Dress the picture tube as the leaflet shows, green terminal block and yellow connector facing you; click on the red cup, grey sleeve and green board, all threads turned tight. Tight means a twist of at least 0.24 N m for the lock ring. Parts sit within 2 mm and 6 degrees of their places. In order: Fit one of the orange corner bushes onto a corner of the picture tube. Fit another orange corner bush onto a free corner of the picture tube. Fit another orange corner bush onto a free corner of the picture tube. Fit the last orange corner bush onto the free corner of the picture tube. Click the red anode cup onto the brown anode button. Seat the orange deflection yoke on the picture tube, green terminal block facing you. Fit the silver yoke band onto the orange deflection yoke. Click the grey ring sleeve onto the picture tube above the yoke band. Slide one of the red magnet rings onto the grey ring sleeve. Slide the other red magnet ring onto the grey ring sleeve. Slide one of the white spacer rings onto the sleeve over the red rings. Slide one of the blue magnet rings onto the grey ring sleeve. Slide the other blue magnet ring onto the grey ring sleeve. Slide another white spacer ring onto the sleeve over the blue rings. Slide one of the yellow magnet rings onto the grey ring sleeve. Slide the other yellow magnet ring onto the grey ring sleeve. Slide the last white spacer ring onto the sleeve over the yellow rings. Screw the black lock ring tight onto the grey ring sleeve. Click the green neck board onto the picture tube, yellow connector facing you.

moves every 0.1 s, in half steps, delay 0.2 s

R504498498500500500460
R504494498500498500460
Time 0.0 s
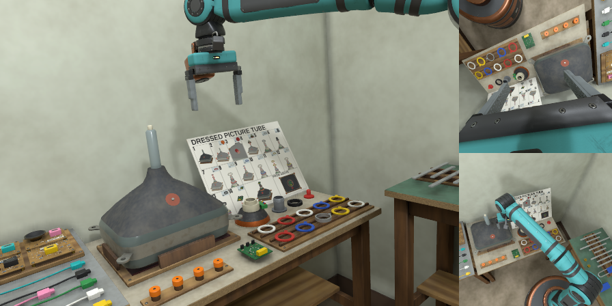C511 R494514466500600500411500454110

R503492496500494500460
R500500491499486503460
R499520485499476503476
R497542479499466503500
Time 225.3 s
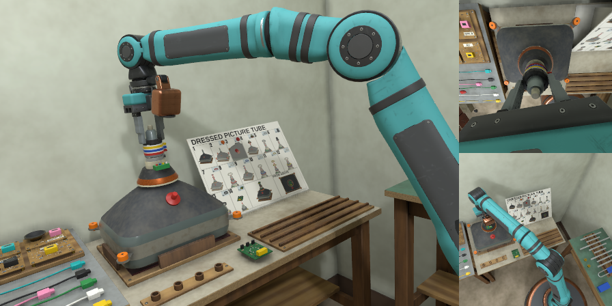C511 R446533481500600500569500573049

hold
R504498500500546500490
R504498500500592500500
R504498500500628500500
R504498500500640500500
R504498500500642500500
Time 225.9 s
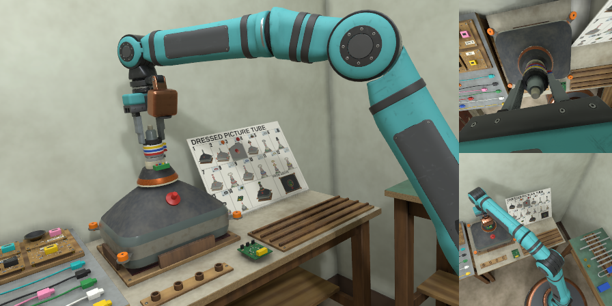C511 R446533481500600500587500549049

R504498500500642500500
R503498501500642500500
R503498501500642500500
R503498501500642500500
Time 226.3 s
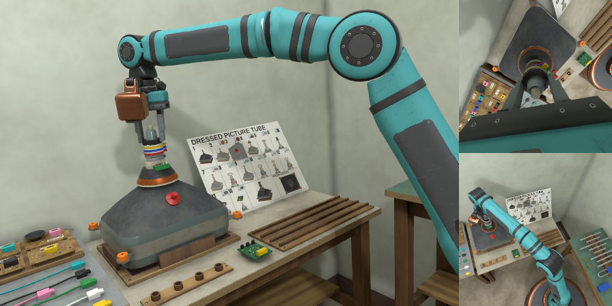C511 R446533481500600500592500460049

R503498501500642500500
R503498501500642500500
R503498501500644500500
R503498501500644500500
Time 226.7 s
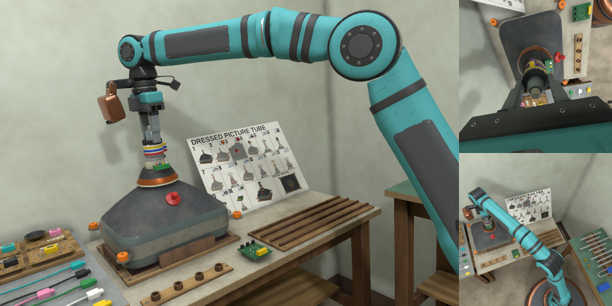C511 R446533481500600500534500406049

R503498501500644500500
R503498501500642500500
R503498501500642500500
R503498501500642500500
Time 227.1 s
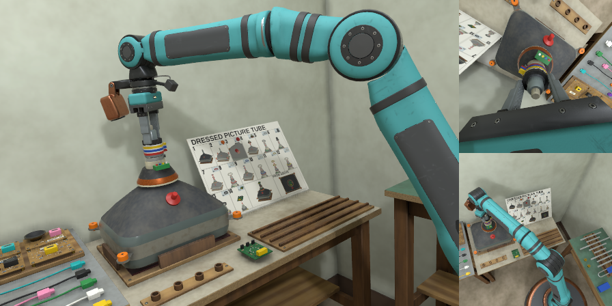C511 R446533480500600500453500412049

R503498501500642500500
R503498501500642500500
R503498501500642500500
R503498501500642500500
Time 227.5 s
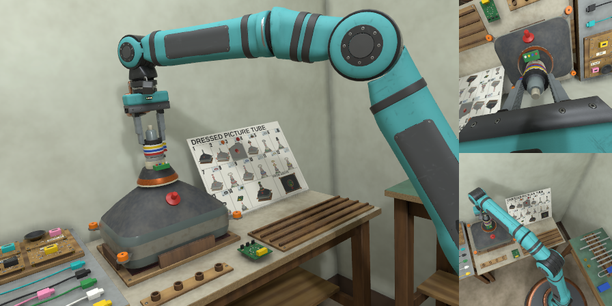C511 R446533480500600500404500474049

R503498501500642500500
R503498501500644500500
R503498501500644500500
R503498501500642500500
